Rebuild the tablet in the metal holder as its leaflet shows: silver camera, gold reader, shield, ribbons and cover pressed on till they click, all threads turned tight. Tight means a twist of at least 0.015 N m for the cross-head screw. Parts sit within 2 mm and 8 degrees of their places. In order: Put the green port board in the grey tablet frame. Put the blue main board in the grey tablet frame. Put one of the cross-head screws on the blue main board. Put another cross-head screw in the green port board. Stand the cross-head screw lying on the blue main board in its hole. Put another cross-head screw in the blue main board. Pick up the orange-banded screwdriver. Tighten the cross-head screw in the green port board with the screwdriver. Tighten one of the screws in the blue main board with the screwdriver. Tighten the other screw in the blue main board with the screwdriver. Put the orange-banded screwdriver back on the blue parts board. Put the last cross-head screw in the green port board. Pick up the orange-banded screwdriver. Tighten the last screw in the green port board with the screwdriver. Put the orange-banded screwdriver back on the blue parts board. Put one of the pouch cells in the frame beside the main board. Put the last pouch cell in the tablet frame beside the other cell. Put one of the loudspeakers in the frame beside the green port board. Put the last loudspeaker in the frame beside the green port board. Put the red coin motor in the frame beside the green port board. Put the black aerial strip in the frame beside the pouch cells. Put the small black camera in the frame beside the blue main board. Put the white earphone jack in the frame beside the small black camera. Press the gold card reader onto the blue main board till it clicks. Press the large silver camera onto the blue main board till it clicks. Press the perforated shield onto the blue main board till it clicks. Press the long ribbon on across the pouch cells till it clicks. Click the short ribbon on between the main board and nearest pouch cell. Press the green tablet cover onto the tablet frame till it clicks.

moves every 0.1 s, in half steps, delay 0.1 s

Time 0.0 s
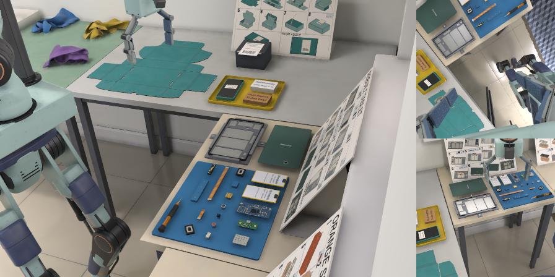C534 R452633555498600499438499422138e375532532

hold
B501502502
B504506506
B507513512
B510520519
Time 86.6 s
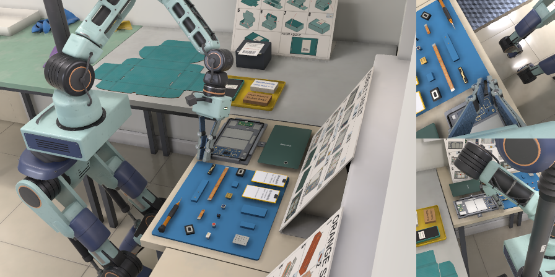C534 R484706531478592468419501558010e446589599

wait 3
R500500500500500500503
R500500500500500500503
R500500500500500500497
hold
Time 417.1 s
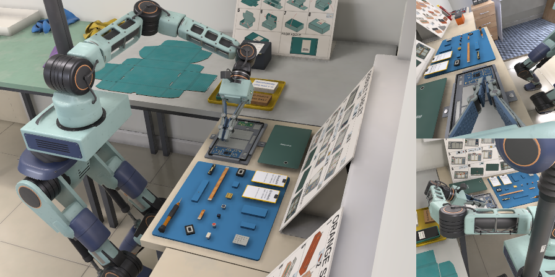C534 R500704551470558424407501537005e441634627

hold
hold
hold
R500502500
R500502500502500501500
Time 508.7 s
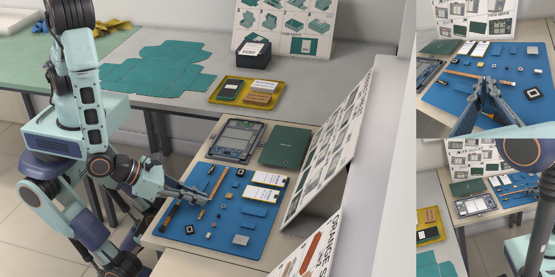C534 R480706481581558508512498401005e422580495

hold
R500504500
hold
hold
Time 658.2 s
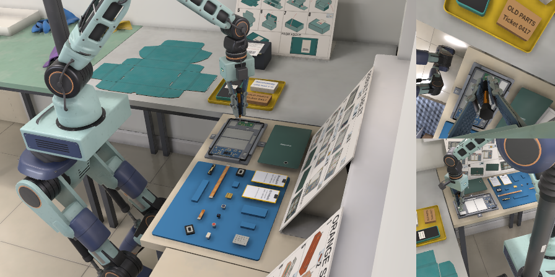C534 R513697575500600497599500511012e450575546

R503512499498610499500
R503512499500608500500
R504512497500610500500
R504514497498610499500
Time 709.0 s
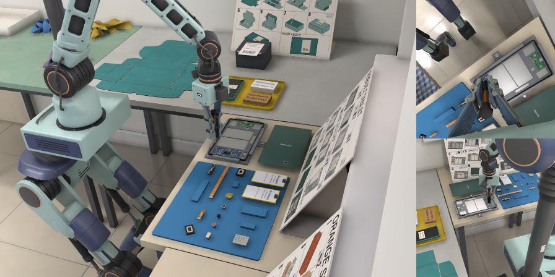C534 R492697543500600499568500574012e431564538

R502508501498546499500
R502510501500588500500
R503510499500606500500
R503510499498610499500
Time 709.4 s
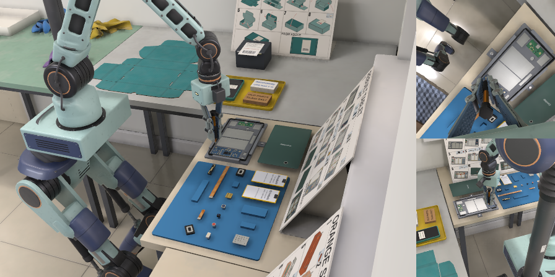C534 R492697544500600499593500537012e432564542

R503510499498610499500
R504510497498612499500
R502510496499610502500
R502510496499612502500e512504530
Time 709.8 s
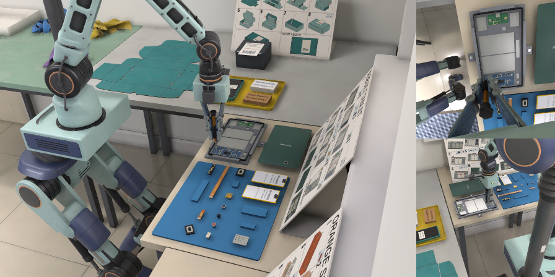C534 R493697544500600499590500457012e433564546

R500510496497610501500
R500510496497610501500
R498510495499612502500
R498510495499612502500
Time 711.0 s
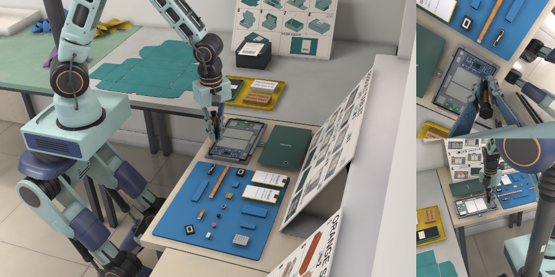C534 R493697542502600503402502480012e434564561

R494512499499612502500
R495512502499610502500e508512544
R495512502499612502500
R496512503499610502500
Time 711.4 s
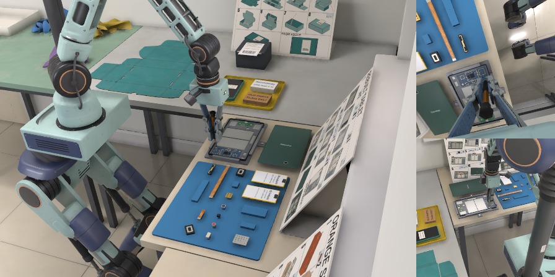C534 R492697542504600502420502559012e433565568

R497512501499610502500
R499512502499604502500
R500512500499564502500
R500512500498522499500
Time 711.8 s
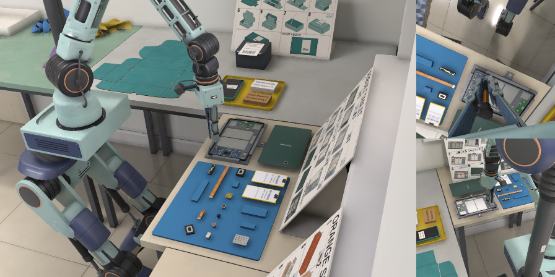C534 R492697543503600500483501599012e434568576

R501512498498504499500
hold
R501510498
R502502501499500502500
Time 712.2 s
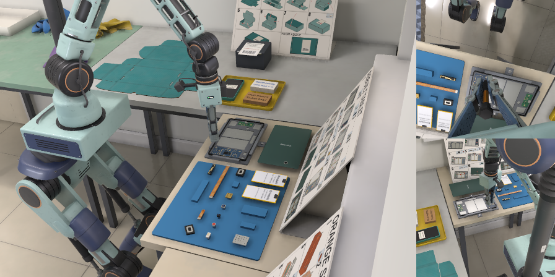C534 R492697543504600500487501599012e434568576

R502492501500492504500
R502492501500454504500
R501496498499414502500
R502498496500394500500
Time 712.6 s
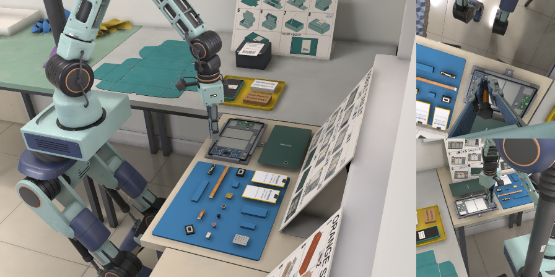C534 R492696543501600500464501593012e434567573

R501498498500392500500
R501500498500392500500
R503500499500390500500
R503500499500392500500
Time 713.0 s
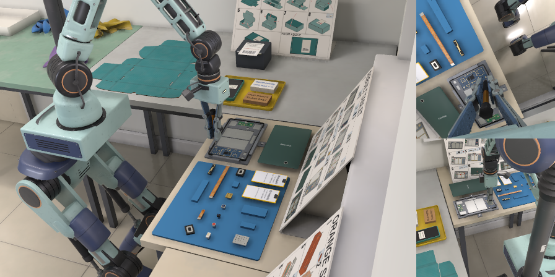C534 R492696542501600500407501536012e433564565

R503500499500392500500
R502500501500390500500
R504500502502392501500
R504500502502392501500e502500481
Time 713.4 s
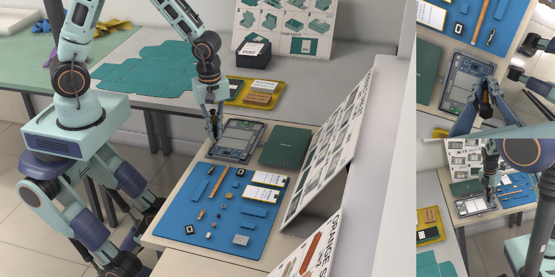C534 R493696542501600500411501455012e432563559

R502500501500392500500
R499500502500392500500
R501500503500390500500
R503500504500390500500
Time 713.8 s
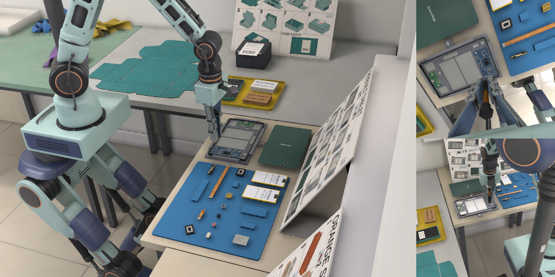C534 R493696543501600501472501404012e432563554

R500500504500392500500
R498500504500392500500
R498502504500390500500
R498502504500390500500
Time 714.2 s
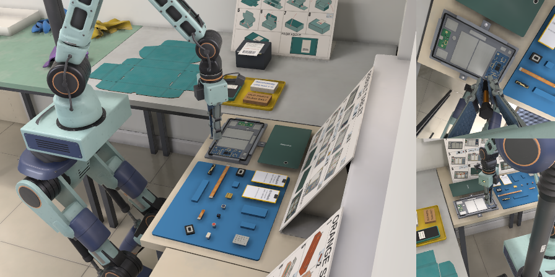C534 R493696543500600500552500415012e432563550

R499500502500390500500
R497500501500390500500
R497500501500392500500
R497500501500392500500
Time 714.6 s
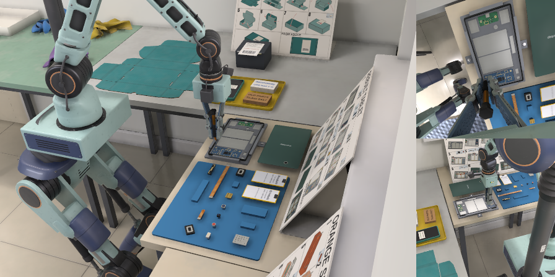C534 R493696544500600500598500482012e431563545

R498500499500392500500e496500485
R496500498500392500500
R498500499500398500500
R499500497500436500500
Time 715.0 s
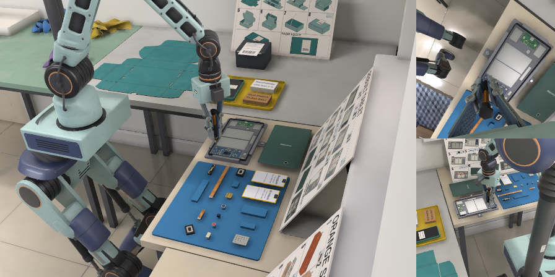C534 R492696544500600499580500559012e431563541

R500500500500478500500
hold
hold
R501504498
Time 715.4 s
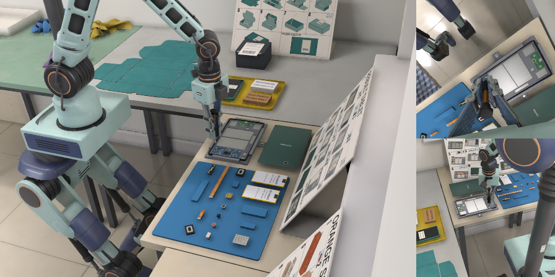C534 R492696544500600499568500574012e431563540

R499508497498500499500
R499510497
R500508500500508500500
R501508498500546500500
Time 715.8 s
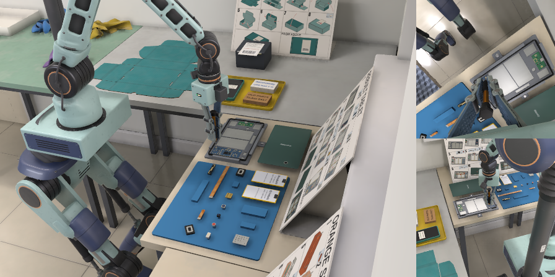C534 R492697544501600498568500573012e431563540

R502510501500588500500
R503512499498606499500
R503512499498610499500
R503512499498610499500
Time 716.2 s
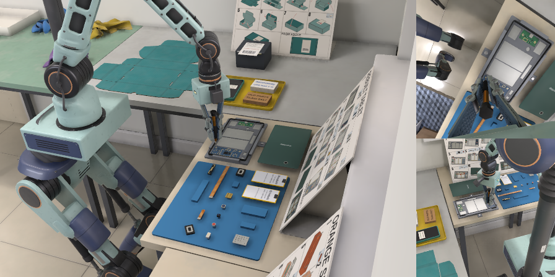C534 R492697544501600498598500518012e432563545

R501512498500612500500
R502512496499612502500
R502512496499610502500e515506529
R499512497499610502500
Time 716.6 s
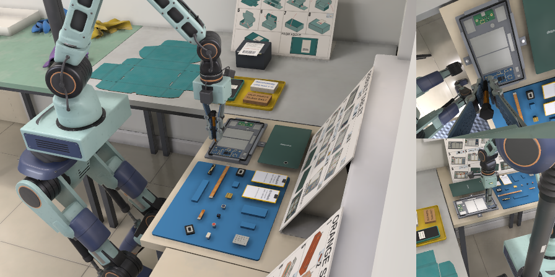C534 R493697544499600499580500439012e434564550

R499512497497612501500
R499512497499612502500
R497512496499610502500
R497512496499610502500
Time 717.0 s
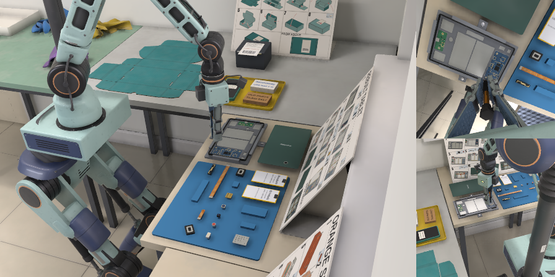C534 R494697543499600501508501400012e435564554

R496512498499610502500
R495512497499610502500
R493514497499612502500
R493514497499612502500
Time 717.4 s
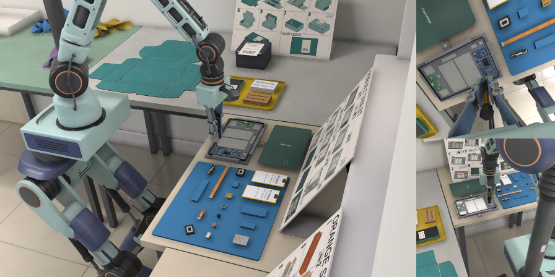C534 R493697542500600503432502426012e435565558

R492514498499612502500
R494514499499610502500
R494512499499612502500e505510540
R496512500499610502500
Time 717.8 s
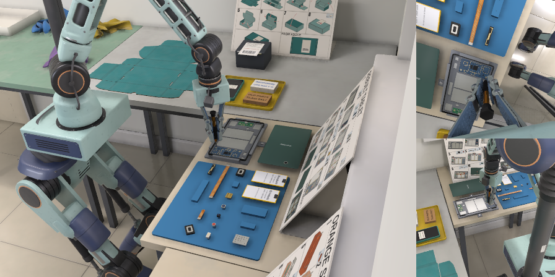C534 R492697542502600503400502501012e434565564

R495512502499610502500
R496512503499612502500
R497512501499612502500
R497512501497612501500
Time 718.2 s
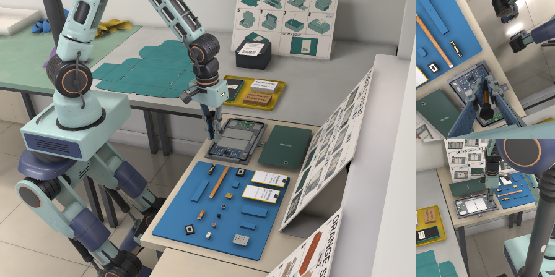C534 R492697542504600502434501575012e434567572

R499512502497602501500
R500512500497564501500
R501512498499524502500
R499512497500506500500
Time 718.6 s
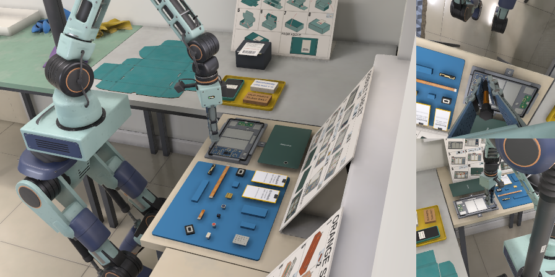C534 R492697543504600500486501599012e434569579

hold
hold
R500502500498500504500
R502494501497492505500
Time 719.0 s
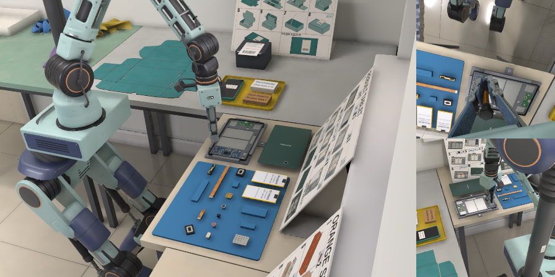C534 R492697543504600500487500599012e434569579

R502492501498454504500
R501494498499412502500
R500498496500396500500
R501500498500392500500
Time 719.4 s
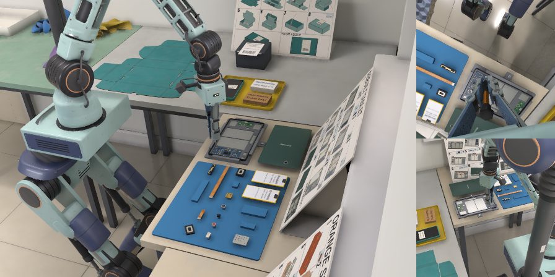C534 R492696543502600500445501584012e433567573

R503500499500392500500
R503500499502390501500
R503500499502390501500e501494471
R503500499500392500500
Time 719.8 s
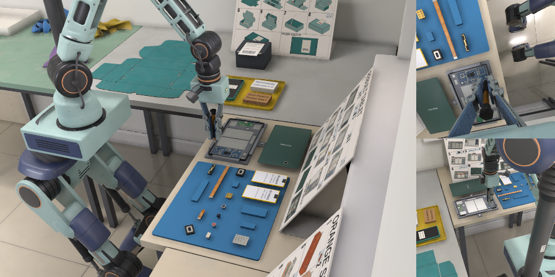C534 R492696542501600501401501517012e433565565

R504500502500390500500
R504500502500390500500
R502500501500392500500
R501500503500392500500
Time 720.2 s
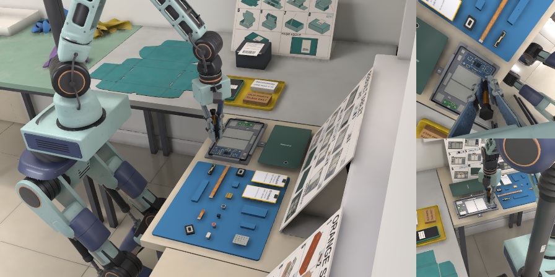C534 R493696542501600501422501438012e433564559

R501500503500390500500
R501500503500392500500
R501500503500392500500
R500500504500390500500
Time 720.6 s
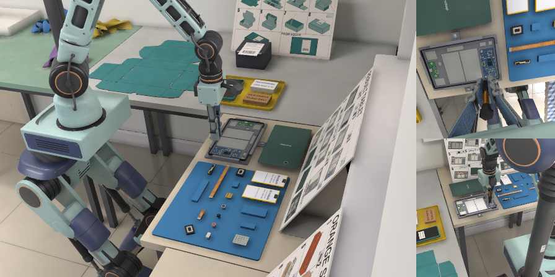C534 R493696543500600501493501400012e433563554

R498500504500390500500
R499500502500392500500e500500487
R499502502500392500500
R498502504500390500500
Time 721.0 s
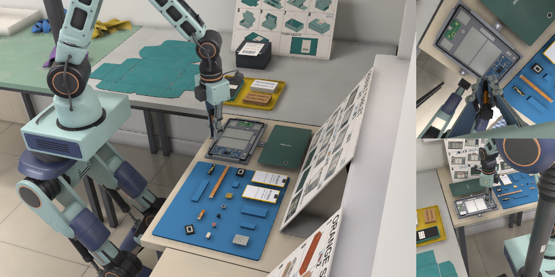C534 R493696544500600500569500428012e432563550

R497500501500390500500
R497498501500392500500
R497500501500392500500
R496500498500390500500
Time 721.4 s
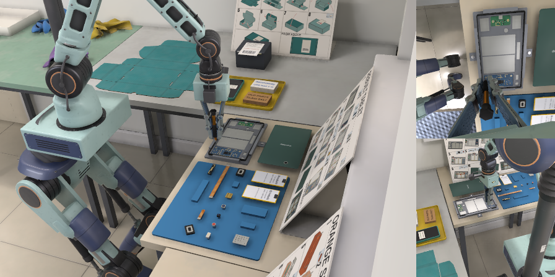C534 R493696544500600499600500502012e431563546

R496500498500392500500
R498500499500400500500
R500500500500438500500
R500500500500478500500
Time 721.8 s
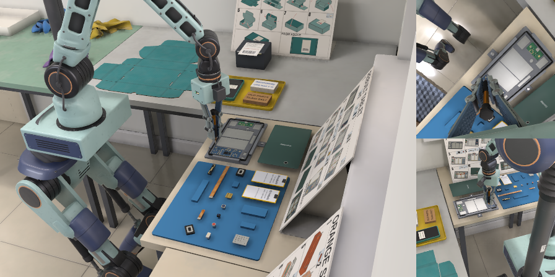C534 R492696544501600499571500571012e431563541

hold
hold
R501504498499500497500
R499508497497500496500
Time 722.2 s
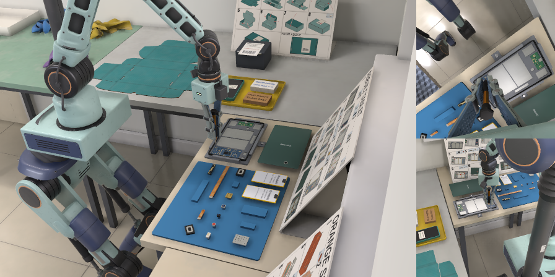C534 R492696544501600499568500574012e431563541

R498510499496502498500
R500510500498508499500
R500510500500546500500
R502512501500588500500e512504526
